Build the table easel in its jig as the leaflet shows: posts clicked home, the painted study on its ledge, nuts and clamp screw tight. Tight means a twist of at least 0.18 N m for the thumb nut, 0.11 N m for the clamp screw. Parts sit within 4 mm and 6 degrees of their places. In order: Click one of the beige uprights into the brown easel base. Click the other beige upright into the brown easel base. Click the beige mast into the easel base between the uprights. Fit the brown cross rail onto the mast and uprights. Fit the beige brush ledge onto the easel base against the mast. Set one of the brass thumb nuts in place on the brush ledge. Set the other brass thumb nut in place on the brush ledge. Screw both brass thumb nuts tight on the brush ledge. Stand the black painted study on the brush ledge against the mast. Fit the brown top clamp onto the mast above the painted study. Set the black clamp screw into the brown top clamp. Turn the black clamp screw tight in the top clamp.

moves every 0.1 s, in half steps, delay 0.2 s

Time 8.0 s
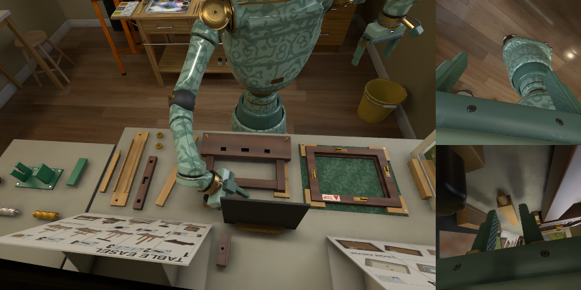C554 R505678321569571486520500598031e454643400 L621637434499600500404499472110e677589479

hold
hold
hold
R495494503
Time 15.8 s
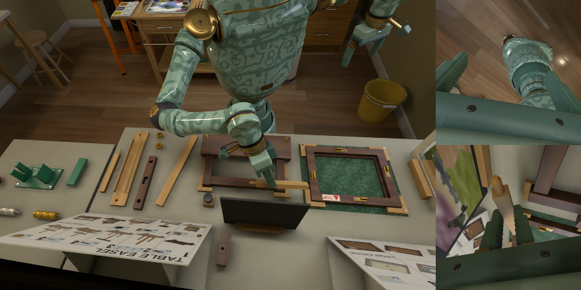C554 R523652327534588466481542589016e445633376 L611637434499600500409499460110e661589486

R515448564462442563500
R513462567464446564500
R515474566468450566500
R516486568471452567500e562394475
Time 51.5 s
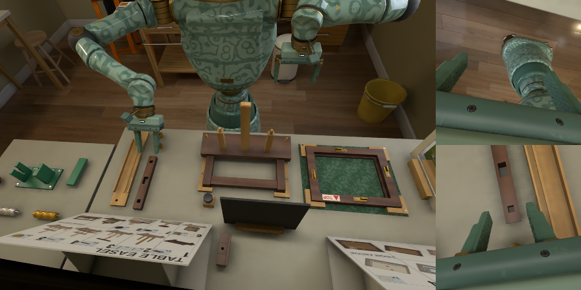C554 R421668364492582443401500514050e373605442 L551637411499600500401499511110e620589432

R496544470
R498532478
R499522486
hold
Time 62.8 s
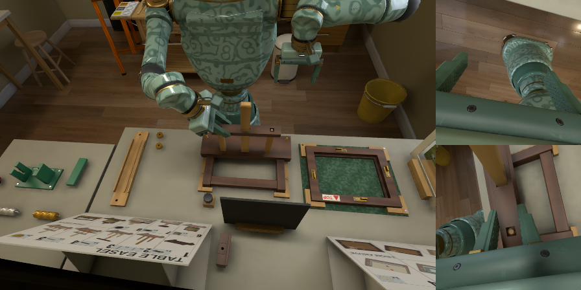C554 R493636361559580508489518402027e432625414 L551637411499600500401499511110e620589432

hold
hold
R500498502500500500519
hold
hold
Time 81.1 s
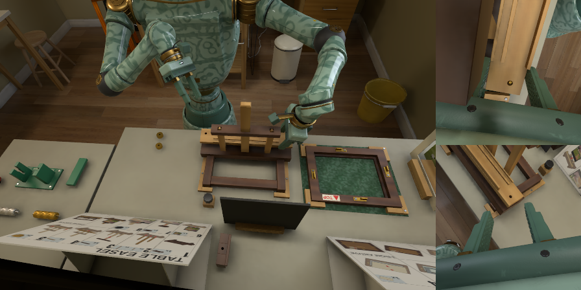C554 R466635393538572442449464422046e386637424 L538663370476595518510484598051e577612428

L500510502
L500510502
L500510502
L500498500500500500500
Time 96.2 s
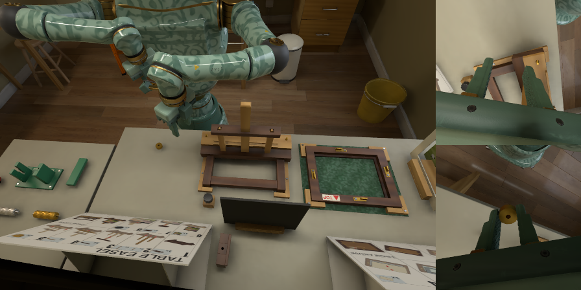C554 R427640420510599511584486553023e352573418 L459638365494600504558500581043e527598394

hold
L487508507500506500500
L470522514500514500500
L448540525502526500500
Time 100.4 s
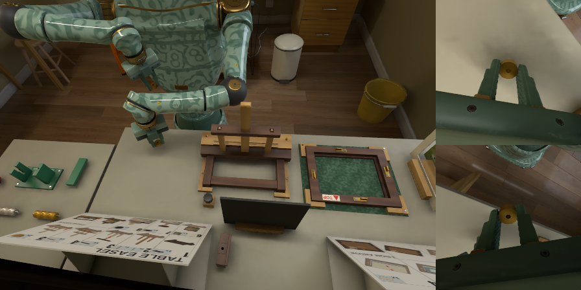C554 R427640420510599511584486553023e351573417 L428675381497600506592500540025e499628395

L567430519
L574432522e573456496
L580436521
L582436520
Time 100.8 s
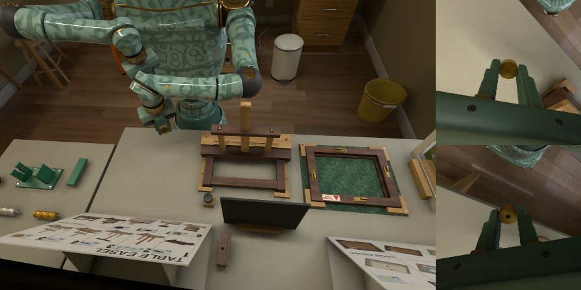C554 R427640420510599511584486553023e351573417 L439660384497600506592501539025e510618392

L582438520
L582440520
L582442520
L577446517500498498500
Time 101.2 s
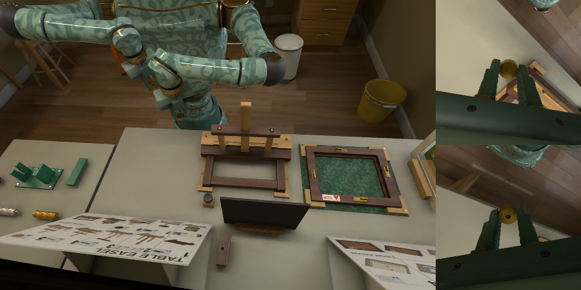C554 R427640420510599511584486553023e351573417 L456647388497600507592501539025e526609393

L560458513
L538472509
L519486504
L507494503
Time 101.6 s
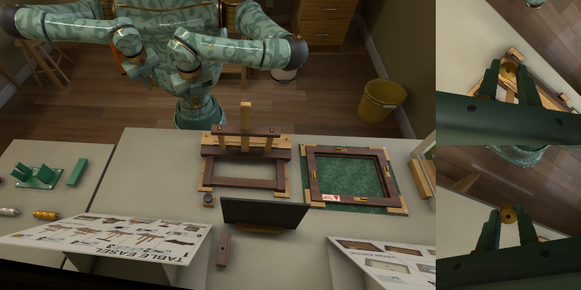C554 R427640420510599511584486553023e351573417 L470638391497600506592501540025e540600398

hold
hold
B502502504
B506508514
B511518529
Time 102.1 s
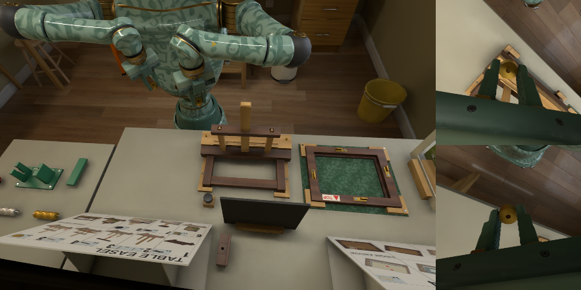C554 R427640420510599511584486553023e351573417 L471637392497600506592500540025e542598399

B515527542
B518533551
B520535555
B519534553
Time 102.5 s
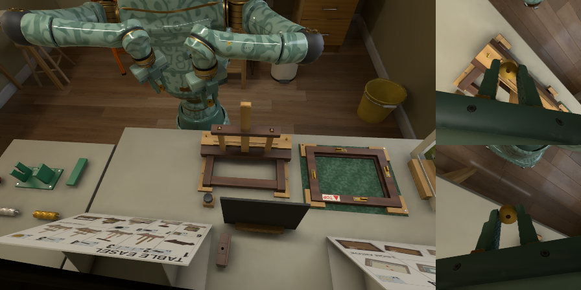C554 R438640414510599511579486559023e363573406 L484636389497600506589500546025e554598402

B517529546
B513522534
B507512520
hold
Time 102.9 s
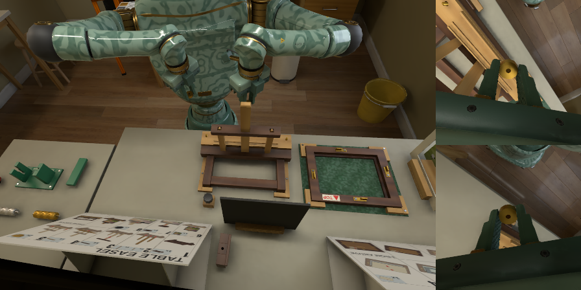C554 R464640405507599513570486570023e391573385 L513637387496600506581500559025e580598410

hold
hold
hold
hold
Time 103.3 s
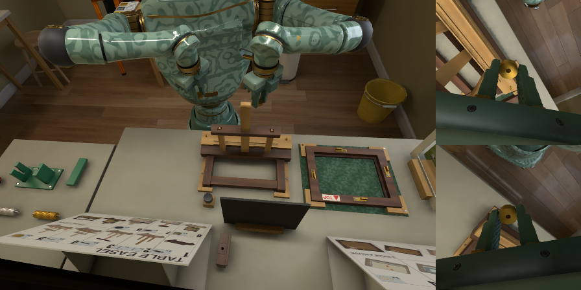C554 R470640404507599513567486573023e397573381 L519636388496600505578500562025e586598413

hold
hold
hold
hold
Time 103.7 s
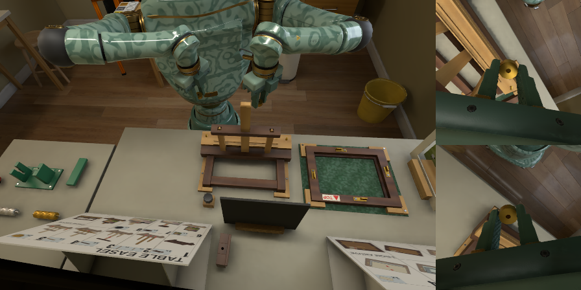C554 R470640404507599513567486573023e397573381 L519637387496600505578500562025e586598413

R504506487
R506514468
R513526440
R516536419498500500500
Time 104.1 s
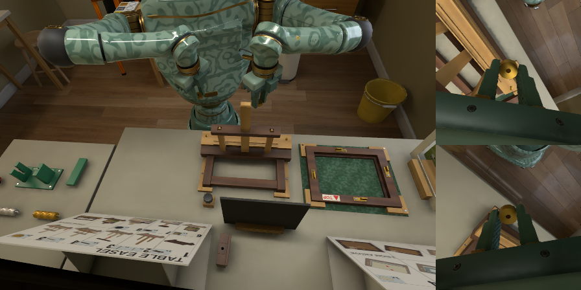C554 R470641403507599513567486573023e397574381 L519637387496600505578500562025e586598413

R519542411
R518542415
R513532432
R507522454
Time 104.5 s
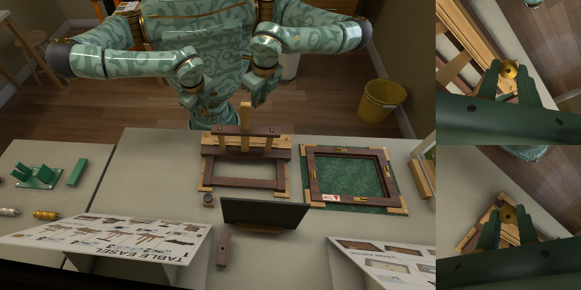C554 R473648388506599513567486573023e399581378 L519637387496600505578500562025e586598413

R504510477
hold
hold
hold
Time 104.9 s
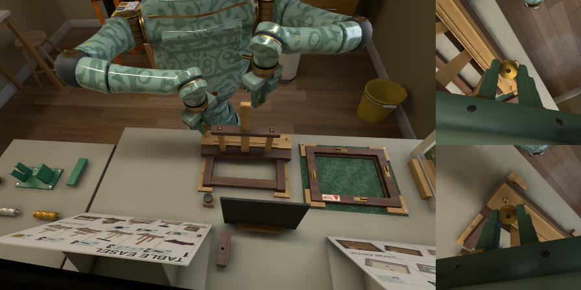C554 R475653377507599513567486573023e401586376 L519637387496600505578500562025e586598413

R498514502500500498500
R496528503
R497530505
R497522505
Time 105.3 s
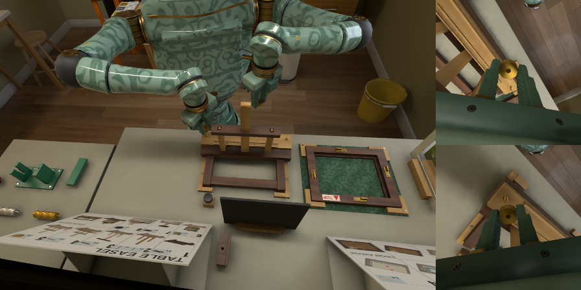C554 R475654377507599512567486573023e401587376 L519637387496600505578500562025e586598413

R499512504
hold
R500500500502500500500
R500498500
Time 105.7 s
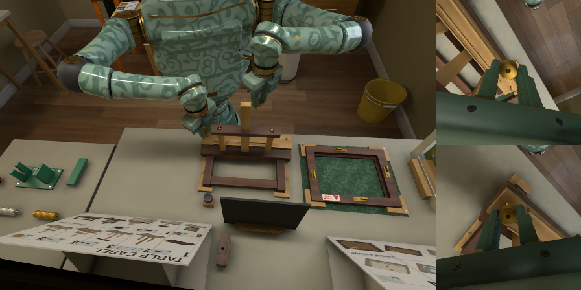C554 R474659378507599512567486573023e400590376 L519637387496600505578500562025e586598413

hold
R500498502
R500502502498500500500
R500506502498502500500
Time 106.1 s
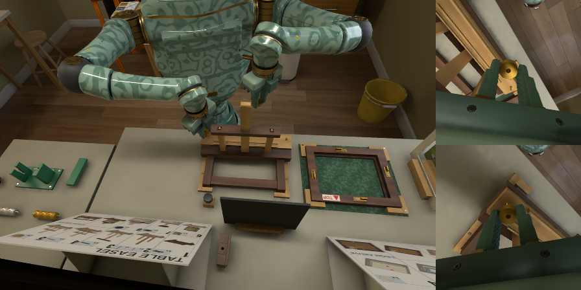C554 R474659377507599513567485572023e400590376 L519637387496600505578500562025e586598413

R499508504
R499510504
R501510504
R501512504
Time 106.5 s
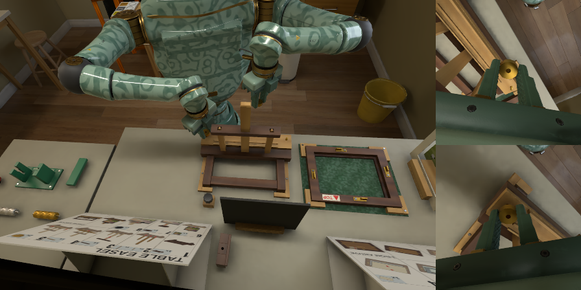C554 R474660378507599512568486572023e400591376 L519637387496600505578500562025e586598413

R501508504
R501508504
R501504504
R500498502
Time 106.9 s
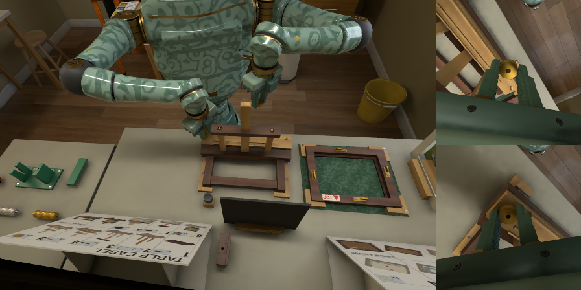C554 R474663378507599512568486572023e401592375 L519637387496600505578500562025e586598413

hold
hold
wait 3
L505502497500490500500
L513506491502478500500
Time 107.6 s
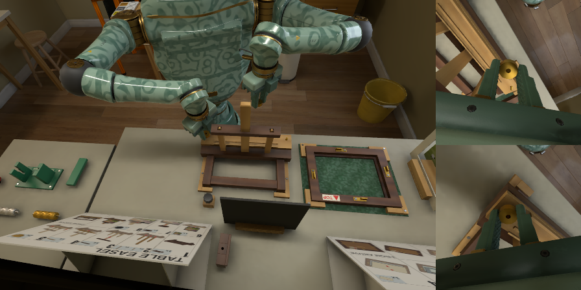C554 R474663378507599512568486572023e400592375 L519637387496600505578500562025e586598413

L525510485502460500500
L535514479504446497500
L540516474505434497500
L539518472505430495500
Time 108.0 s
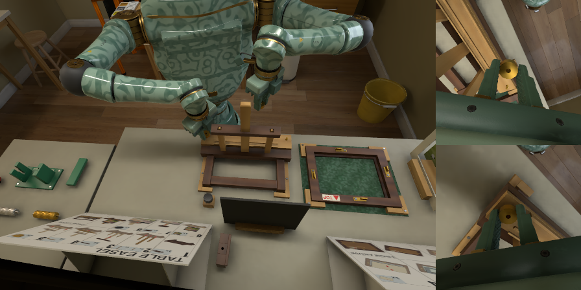C554 R474663378507599512568486572023e400592375 L522638385495600506568499573025e587598414

L538518474505430495500
L538520474507432495500
L537524472509432492500
L536528468509430492500
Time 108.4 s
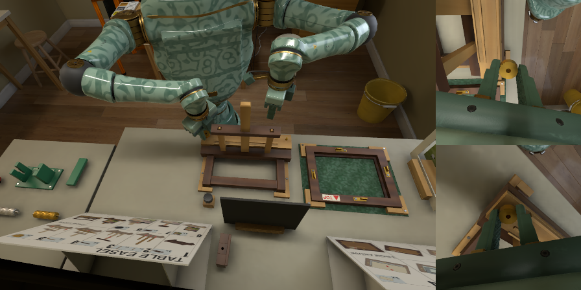C554 R474663378507599512568486572023e400592375 L530642380495600508526494596025e591597418

L538532466508430490500
L538534466506436491500
L529528474505452493500
L519518484503468495500
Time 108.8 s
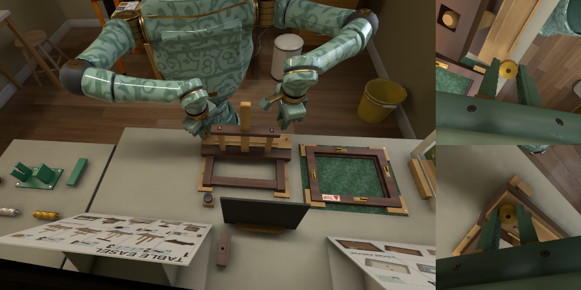C554 R474663378507599512568486572023e400592375 L539649372495599513469487594025e591597418

L509508492502484498500
hold
L500500502
hold
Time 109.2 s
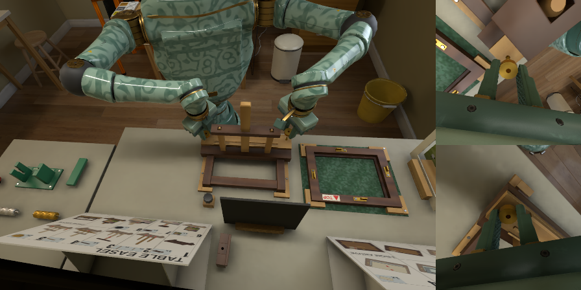C554 R474663378507599512568486572023e400592375 L542653369496599514451486586025e590597417

L500498502
hold
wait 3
L501506506
L502514508
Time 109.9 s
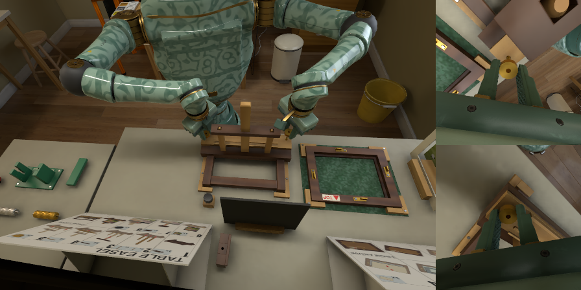C554 R474663378507599512568486572023e400592375 L542653369496599514451486586025e590597417

L504524511500498500500
L502530512
L502526510
L501514506
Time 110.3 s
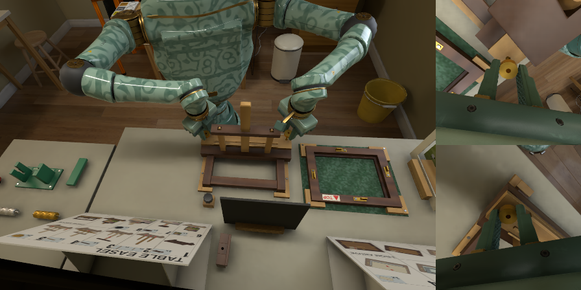C554 R474663378507599512568486572023e400592375 L543657370496599514450486586025e591600419

hold
L500500502
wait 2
L500500502
L500504502
